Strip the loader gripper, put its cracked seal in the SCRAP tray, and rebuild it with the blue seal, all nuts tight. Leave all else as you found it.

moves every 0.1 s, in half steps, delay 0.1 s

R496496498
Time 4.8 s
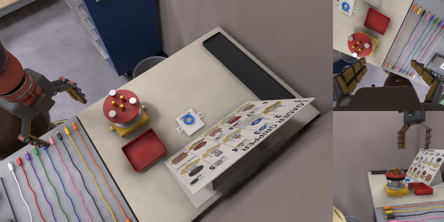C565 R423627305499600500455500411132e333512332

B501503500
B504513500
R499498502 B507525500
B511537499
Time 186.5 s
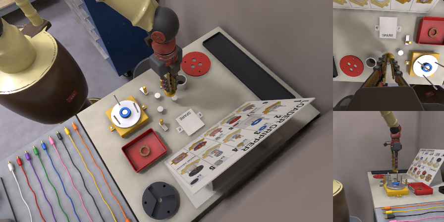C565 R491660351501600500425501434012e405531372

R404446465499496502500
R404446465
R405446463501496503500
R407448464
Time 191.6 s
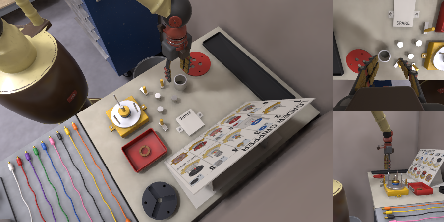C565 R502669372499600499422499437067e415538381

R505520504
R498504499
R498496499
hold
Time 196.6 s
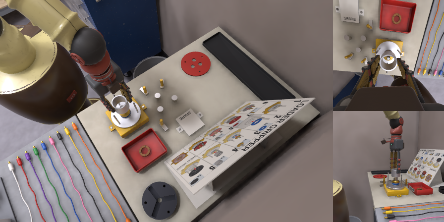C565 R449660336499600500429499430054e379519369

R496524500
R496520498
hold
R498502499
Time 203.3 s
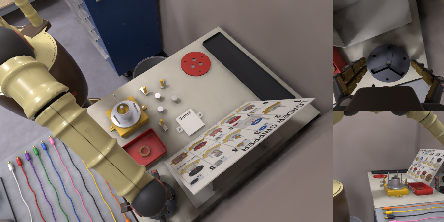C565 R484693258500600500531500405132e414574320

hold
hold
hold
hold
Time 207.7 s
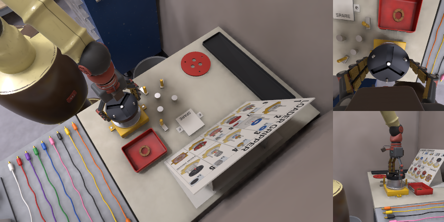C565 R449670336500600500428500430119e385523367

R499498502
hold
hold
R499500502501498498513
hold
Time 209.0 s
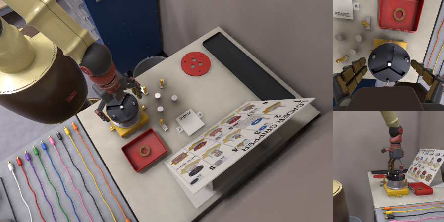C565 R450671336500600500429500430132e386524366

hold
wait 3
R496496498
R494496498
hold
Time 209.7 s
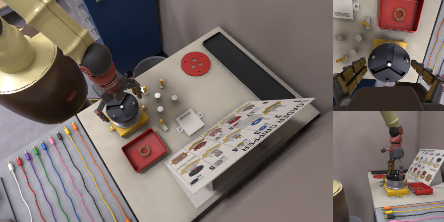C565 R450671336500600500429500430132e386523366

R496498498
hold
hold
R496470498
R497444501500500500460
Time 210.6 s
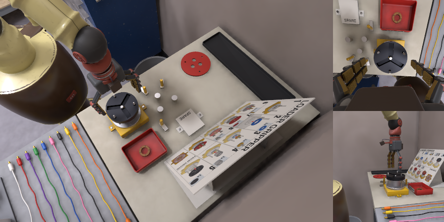C565 R451659338500600500424500435131e380519370

R548492551500522500460
R549502554500522500460
R548508556501524498460
R549510554501524498460
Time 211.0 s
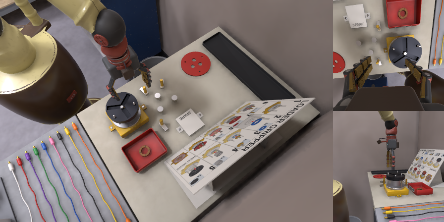C565 R462658349499600499414499449101e385520373

R547512553503522499460
R549512554503522499460
R549512554502524496460
R547516553501524498460
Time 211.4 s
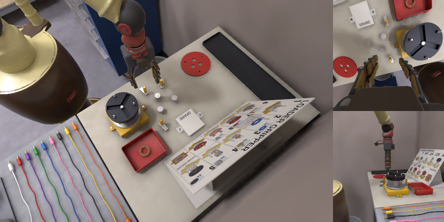C565 R472661360499600500407499464064e393523376

R544522550501524498464
R541532546501522498500
R529538534501520498500
R517538521501516498500
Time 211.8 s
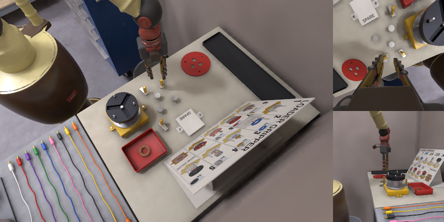C565 R482667370499600499402499480028e402529380

R506522507502510496500
R497506501
hold
hold
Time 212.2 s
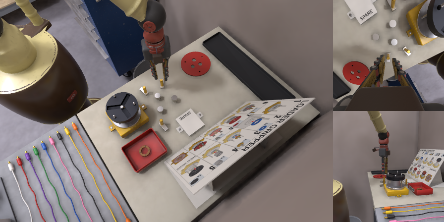C565 R484672372500600500401500486024e405532381

R500516500500506500500
R500536500500512500500
R497540501
R496530500
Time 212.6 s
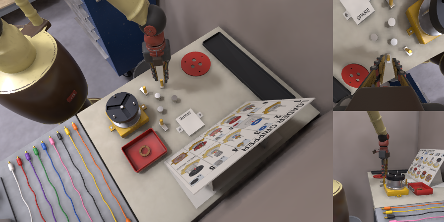C565 R484677372500600500400500491024e408534381

R496520500
R496518500
R498510499
hold
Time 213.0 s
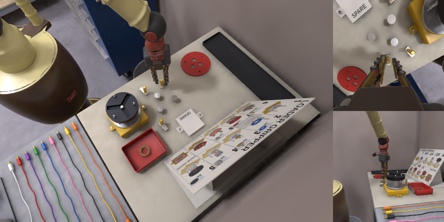C565 R484682373500600500400500492024e410537381

hold
R496496498500502500476
hold
hold
hold
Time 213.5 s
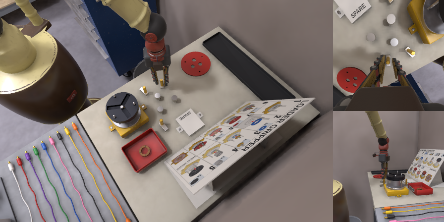C565 R484682372500600499400500492024e411537381

hold
hold
hold
hold
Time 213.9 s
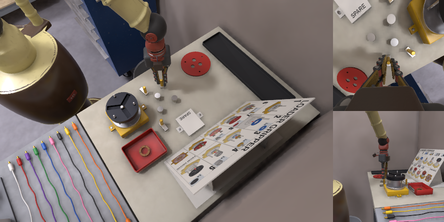C565 R484682372500600499400500492012e411537381

hold
hold
hold
hold
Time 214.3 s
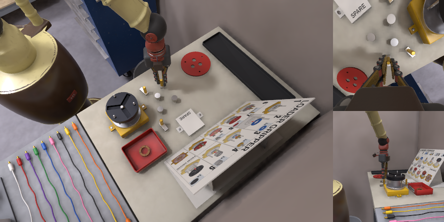C565 R484682372500600500400500492011e411537381

R496468498500504500500
R494438498500508500500
R490410489501514498500
R476404479502520501500
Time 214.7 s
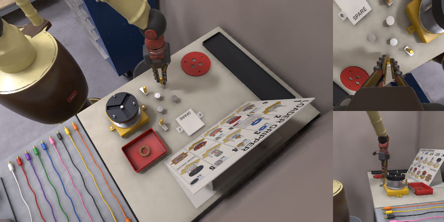C565 R484677372500600499400500495010e408534381

R463408464502524501500
R451422453500524500500
R437438440499524502500
R427448431499524502500
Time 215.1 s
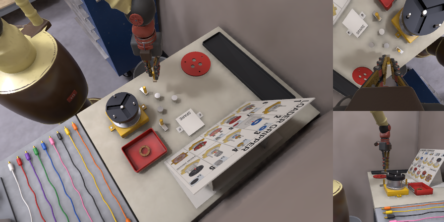C565 R477659366501600500401501511010e395524379

R425456426499524502500
R425460426499524502500
R425468431499524502500
R432474436499522502500
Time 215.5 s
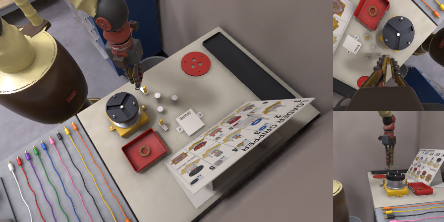C565 R462650351501600500404501528010e381517376

R447490451499516502500
R464504467499512502500
R481518483
R494522493
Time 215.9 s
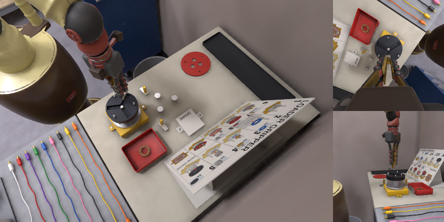C565 R451648341500600500408500539010e374515374

R498522499
R497518501
hold
hold
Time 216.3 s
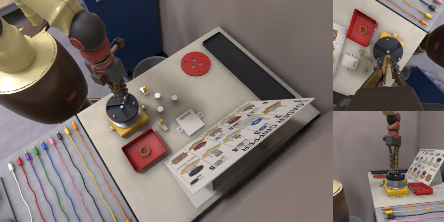C565 R451653341500600500408500540010e377516372

R496496498
hold
hold
hold
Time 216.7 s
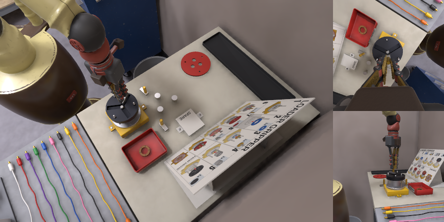C565 R451653341500600500408500540010e377516372

hold
hold
R501498498500510500500
R503502499500516500500
R503510499500512500500
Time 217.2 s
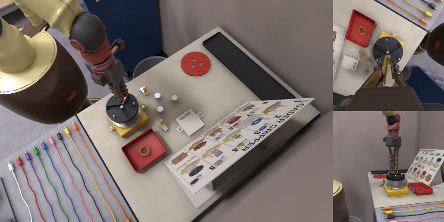C565 R451654340500600500410500544010e377516372

R498514499
R496514498
R496514498501500498500
hold
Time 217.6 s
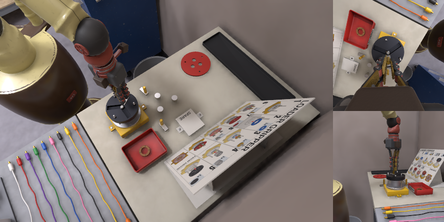C565 R451657340500600500412500547010e379518371

hold
hold
R498498499500500500513
hold
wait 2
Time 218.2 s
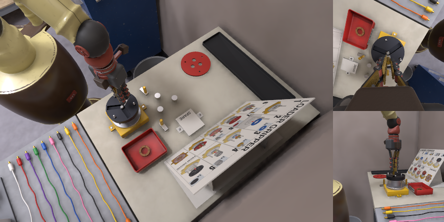C565 R451658340499600500412500547010e380518371

hold
hold
hold
hold
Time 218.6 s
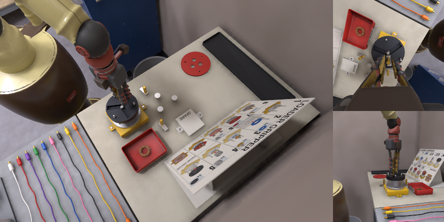C565 R452658340500600500412500547024e380518371

hold
hold
R496472498
R497450501
R497440501500494500500
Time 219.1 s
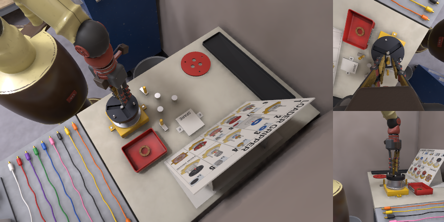C565 R451657340500600500412500547023e379518371

R498454506500488500500
R509478515500474500500
R516504529500460500500
R527528544500436500500
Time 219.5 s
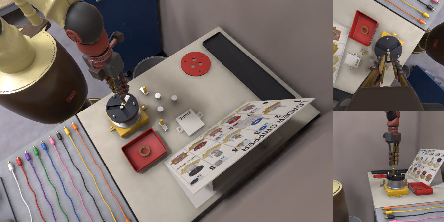C565 R452647342500600500408500539023e375515374

R533544556500416500500
R537556562500404500500
R536560563500398500500
R533560560500402500500
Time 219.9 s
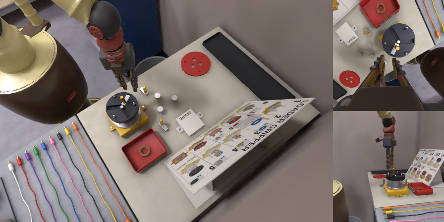C565 R459656353500600500401499484023e383518376

R528556551501412498500
R518546534501436498500
R508536517501462498500
R500520504501482498500
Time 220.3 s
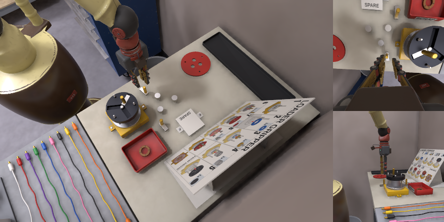C565 R466668363499600499428499430023e393524378

hold
hold
hold
R500518500500502500500
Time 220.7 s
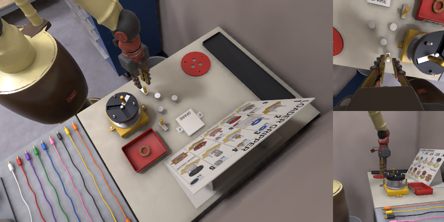C565 R466671364500600500434500425023e395526378

R500536500500504500500
R497540501
R498528499501502498500
R494522499
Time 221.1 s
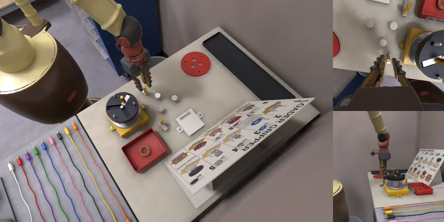C565 R466677364499600500433499426023e398529377

R496518500
R497510501
R498502499
hold
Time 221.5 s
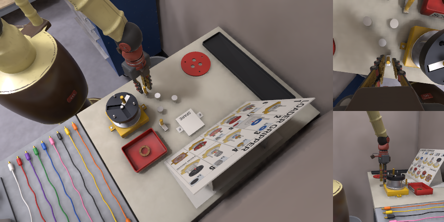C565 R466682364500600500433500426023e401531377

R496496498500500500476
hold
R498496499
hold
hold
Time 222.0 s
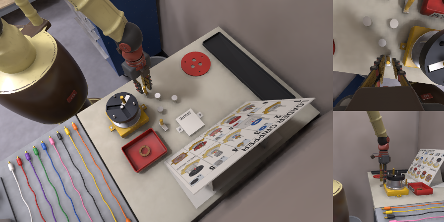C565 R466682364500600500433500426023e401531377

hold
hold
hold
hold
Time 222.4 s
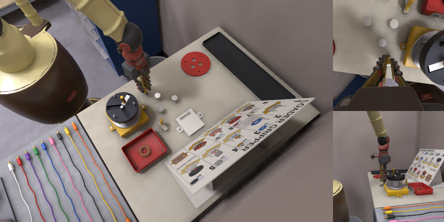C565 R466682364500600500433500426012e401531377

hold
hold
hold
R498468499500494500500
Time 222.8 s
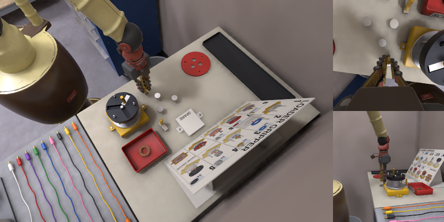C565 R466682364500600500433500426011e401531377

R498438499500486500500
R498406499501474498500
R494394498500466500500
R491388490500464500500
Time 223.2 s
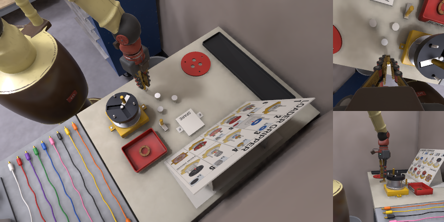C565 R466672364500600500440500420010e394526378

R484394482499464502500
R473406467499464502500
R463420449499464502500
R451436433499462502500
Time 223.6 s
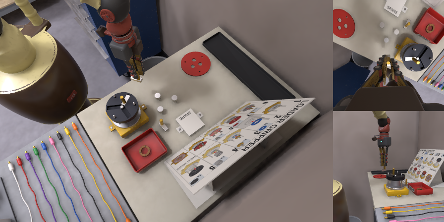C565 R463651361501600500463500407010e381517379

R440450422499462502500
R435464418499462502500
R439478419499464502500
R448498434499470502500
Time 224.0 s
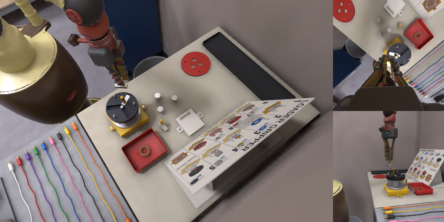C565 R452640346501600501490501401010e370512377

R462518451497476501500
R478538471497482501500
R489548486497488501500
R493544495499494502500
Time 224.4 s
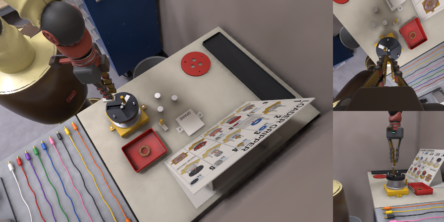C565 R445643336501600501508500400010e368513374

R496532498
R496522498
R496518500
R496510500
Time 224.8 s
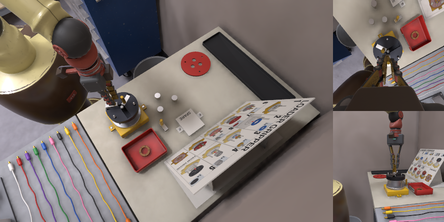C565 R444652335500600500511500401010e372515371

hold
hold
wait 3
R500500500500502500500
R499504502500506500500
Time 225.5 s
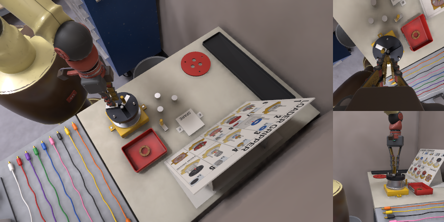C565 R444653335500600500510500401010e373515371

R499510502
R497512501
R496514498
R496512498
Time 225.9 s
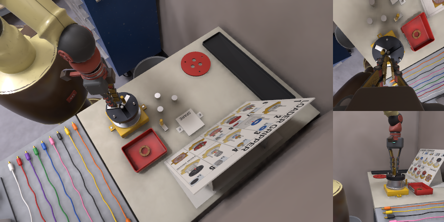C565 R444656335499600500508500400010e375516371

R498506499501500498500
hold
hold
R496500500500500500514
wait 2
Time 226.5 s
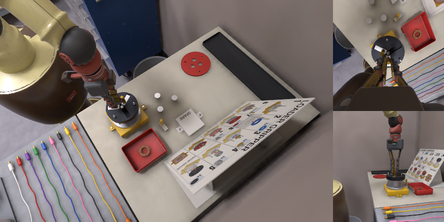C565 R444658335500600500508500400010e376517370

hold
hold
R498496499
hold
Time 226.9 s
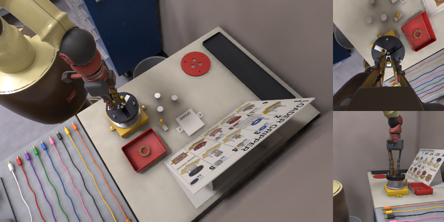C565 R444658335500600500508500400024e376517370

R498496499
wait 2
R496472498
R498446499
R501438498499492497500
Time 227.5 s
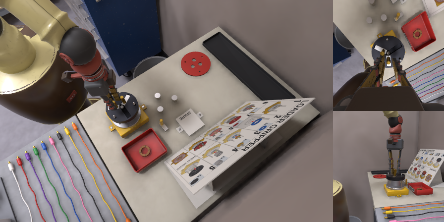C565 R444657335499600500508500400024e375516370

R507452499500480500500
R527474494499458502500
R550494489499438502500
R567514486499416502500
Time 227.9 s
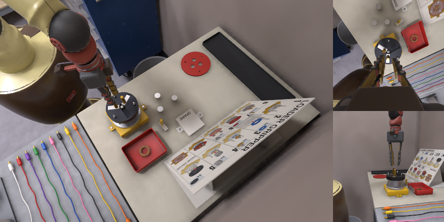C565 R447646335500600500523500403024e372514372

R580522482500400500500
R583526484500392500500
R583528484501390498500
R581534485501390498500
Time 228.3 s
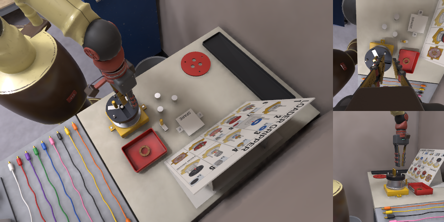C565 R463651332499600500579501439024e386520367

R576542485499390497500
R566556487499392497500
R552564490499396497500
R532562492499412497500
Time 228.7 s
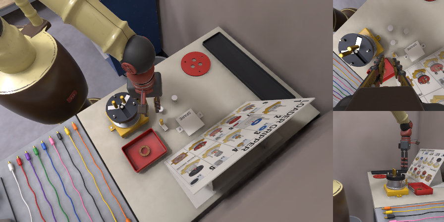C565 R480661329499600500599501513024e401530362

R515550496499432497500
R501526498499462497500
hold
hold
